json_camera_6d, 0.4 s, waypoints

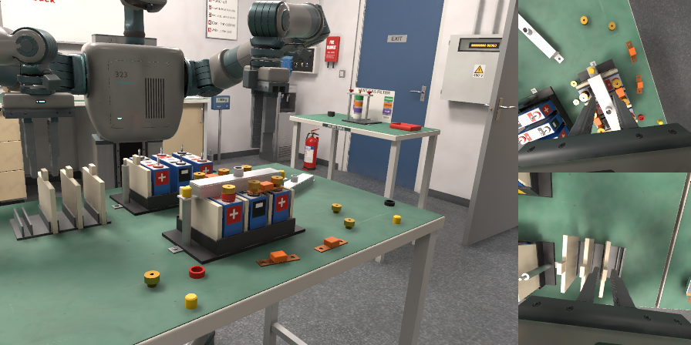R -465 -4 888, -6 97 26, -80 11 -59, 28. L 4 -61 900, -6 96 26, 43 26 -87, 41. Base. Camera 378, 5 -96 -26
{"right": {"position": [-0.465, -0.004, 0.888], "rotation": [0.596, 0.238, -0.767, -0.801, 0.109, -0.589], "gripper": 0.028}, "left": {"position": [0.004, -0.061, 0.900], "rotation": [0.902, -0.061, 0.426, 0.427, 0.262, -0.866], "gripper": 0.041}, "base": [0.000, 0.000, 0.000]}

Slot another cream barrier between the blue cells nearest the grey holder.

{"right": {"position": [-0.465, -0.001, 0.889], "rotation": [0.603, 0.239, -0.761, -0.796, 0.118, -0.594], "gripper": 0.028}, "left": {"position": [0.004, -0.062, 0.900], "rotation": [0.902, -0.061, 0.426, 0.427, 0.262, -0.866], "gripper": 0.041}, "base": [0.000, -0.001, 0.000]}
